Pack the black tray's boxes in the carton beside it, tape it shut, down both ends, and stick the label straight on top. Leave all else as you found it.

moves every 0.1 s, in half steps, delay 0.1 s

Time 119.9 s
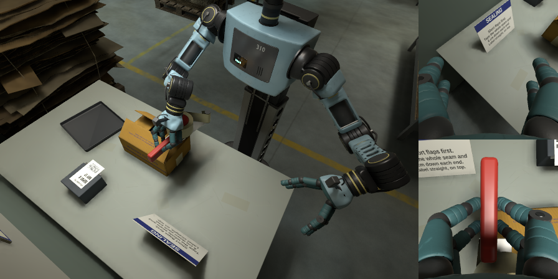C552 R461663369470587460420500560015t519486630i519517630m481516631r481484630e466652458 L560643304425564487483500599112t519566631i519434631m481435631r481566631e631648369

R501476504 L484496515500502500500t500495500i500506500m500504500r500495500
R500452506500500500500 L467496529500504500500
R496420507489502500500 L440498550501510499500t500495500m500504500
R484402513476504501500 L419504565503514497500t500497501i500505502m500504501r500497501
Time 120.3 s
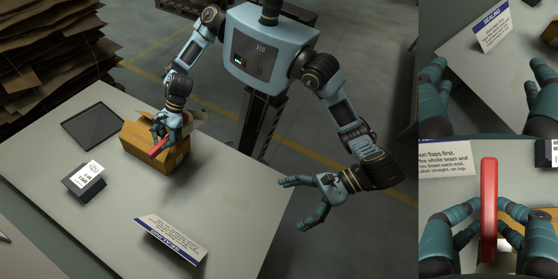C552 R461657369470586458420501560015t519486630i519517630m481516631r481484630e465651456 L555643308425565489485500599105t519561631i519440631m481438631r481561632e631649368

R461392526463506502500 L399508582503520497500t500489502i500517503m500516503r500484503
R434392542455508502500e468504556 L389514592504524496500t500497500i500506501m500505501r500495501
R406404558446510502500e468516590 L384518599506526497500t500493501i500512502m500512502r500488502
R387418571441512502500e477526614 L381520602506528497500t500506499i500491498m500493498r500507498
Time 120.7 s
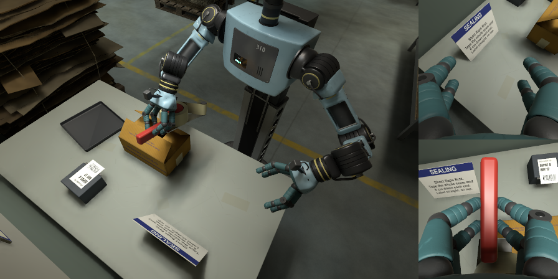C552 R452640374467572440422515561015t519486630i519517630m481516631r481484630e461651464 L537645322426567500497497600088t519554632i519450633m481448633r481552634e629647364

R376434579438514502500e496538630 L383522603504530499500t500506499
R372448586436516503500t500526487i500460472e515542636 L384524602503532500500r500509497
R370462590436518503500e534544632 L387528602501532499500
R370472593438520502500e548542621 L387528602501532499500m500498499
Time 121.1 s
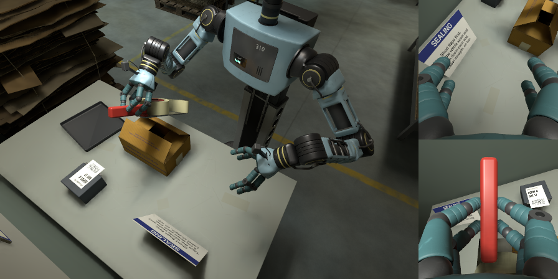C552 R431630386460545420427537557015t519486630i519517630m481516631r481484630e463657486 L518650338428568514514495599103t519560631i519441631m481441632r481559631e622645357

R370482596438520502500e560536604 L386530603500532500500
R370490599441522499500e561532583 L387530605500532500500
R371500603443526499500e559524566 L387532605497532500500
R373508605446528499500e550518552 L388534606496530501500
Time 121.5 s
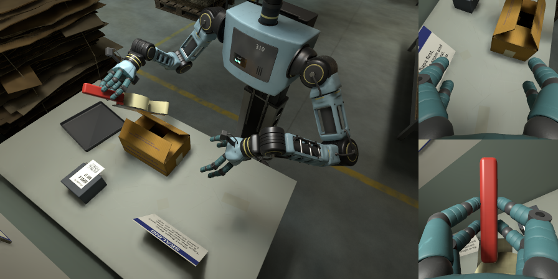C552 R409627402451515414432555549015t519485630i519517630m481516631r481485630e472662501 L499655355432569526531495595103t519560631i519441631m481440631r481560631e605650352

R376516605450528501500e538510544 L390536608494528500500
R378524607455528499500e524500541 L391538606493528501500
R383532609459530501500e506488547 L393538608493526501500
R387540608462530501500 L394540609493524501500
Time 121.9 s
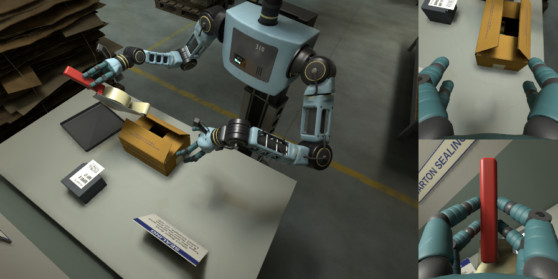C552 R388630419438492422438567542015t519485630i519517630m481516631r481485630e476662509 L481661372437570534546498589103t519560631i519441631m481440631r481560631e585654355

R391548609466530502500 L397542609494520500500
R394556612469530502500 L398544608496514501500
R398564616472530502500 L407544599497508500500
R405574618476528504500 L421542588499504501500
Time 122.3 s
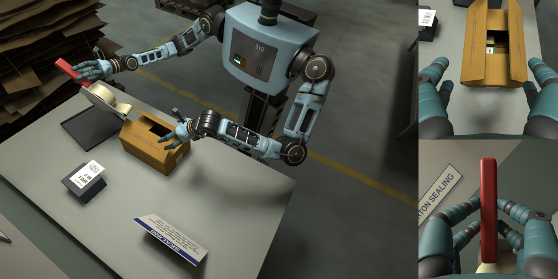C552 R370638437427476436443573538015t519485630i519517630m481516631r481485630e468649523 L464669390441571539554499584103t519560631i519441631m481440631r481560631e568656362

R417584615480524503500 L444540566
R431594607486518503500 L463534545
R451606596 L481524524
R472614580496506499500 L494512511
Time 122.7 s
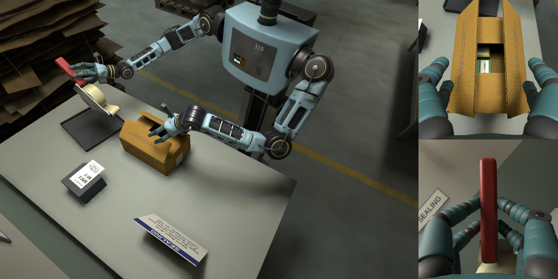C552 R357653456422468447445575537015t519485630i519516630m481516631r481485630e463644522 L455675399441571539555500584103t519560631i519441631m481440631r481560631e561657367

R501618555
R528614526i500460471r500538474
R554606495500500497500
R570596471
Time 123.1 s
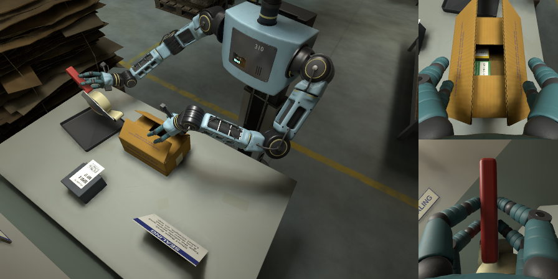C552 R359672462421468448445575537015t519485630i519516630m481516631r481485630e464649516 L455676400441571539555500584103t519560631i519441631m481440631r481560631e561657368

R568576464
R557554467
R537530478
hold
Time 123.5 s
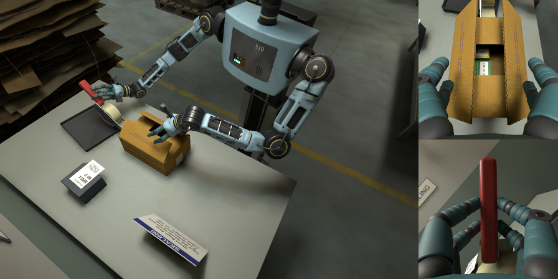C552 R368683457421468448445575537015t519485630i519516630m481516631r481485630e468655513 L455676399441571539555500584103t519560631i519441631m481440631r481560631e561657368

hold
R504496499497500500500
hold
R503496500496500499500
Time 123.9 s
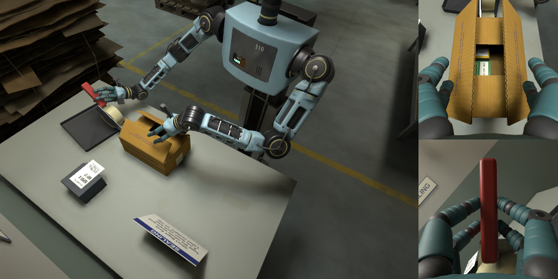C552 R369684456421468448445575537015t519485630i519516630m481516631r481485630e468656513 L455676400441571539555500584103t519560631i519441631m481440631r481560631e561657368

R503496500
hold
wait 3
R504494499 L506498497
R506494497
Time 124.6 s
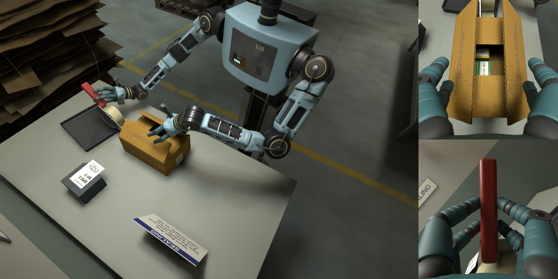C552 R369684456421468448445576536015t519485630i519516630m481516631r481485630e468656513 L455676400441571539555500584103t519560631i519441631m481440631r481560631e561657368

hold
hold
hold
R503494500
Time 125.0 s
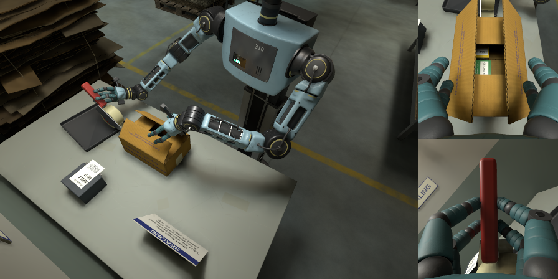C552 R369683456421468448445576536015t519485630i519516630m481516631r481485630e469656513 L455676399441571539555500584103t519560631i519441631m481440631r481560631e561657368

Rt500525487r500538475e490492501
Re482484501
Re476478504
Re475478503
R504496501499500499500
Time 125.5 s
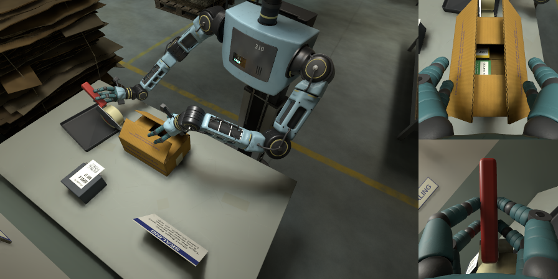C552 R369683456421467448445576536015t519485630i519516630m481516631r481485630e466653514 L455676399441571539555500584103t519560631i519441631m481440631r481560631e561657368

hold
hold
R503496500
hold
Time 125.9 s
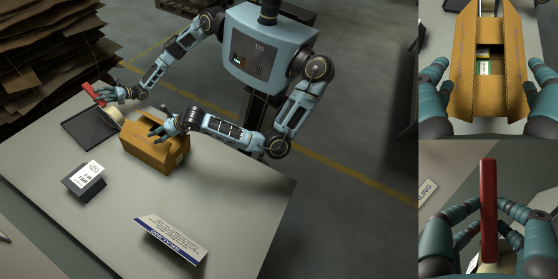C552 R370683456421467448445576536015t519485630i519516630m481516631r481485630e465652514 L455676399441571539555500584103t519560631i519441631m481440631r481560631e561657368

hold
L504500499i500501500m500501500r500498500
L506514500t500489500i500511500m500512500r500487500
L506530500
L506542500t500489500i500511500m500511500r500488500
L504548499t500490500i500511500m500511500r500488500
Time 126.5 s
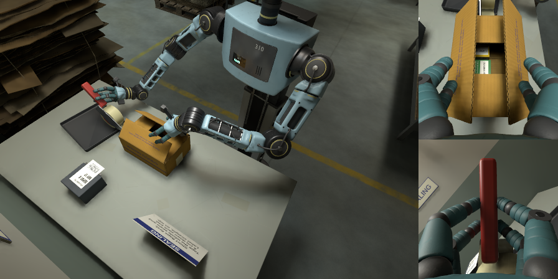C552 R369683456421467448445576536015t519485630i519516630m481516631r481485630e465652514 L455679399441571539555500584085t519551631i519449631m481450631r481550631e562658368

L503548500t500489500i500511500m500512500r500499500
L503548500t500489500i500511500m500499500r500502500
Rt500525488m500458468r500537476 L503548500t500498500i500506500m500506500r500491500
L503546500t500497499i500509499m500510499r500484499
